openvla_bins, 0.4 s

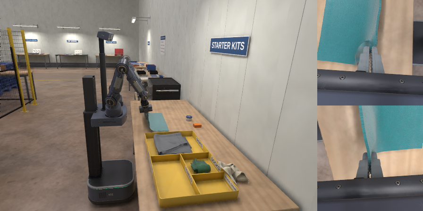R -105 111 1774, 9 87 48, 98 -16 11, 3. L -167 -34 2187, 18 94 -28, -98 16 -12, 3. Base. Camera 1594, 2 -95 -30

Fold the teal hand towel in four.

151 128 131 124 121 149 0 154 129 130 125 121 149 0 128 128 128
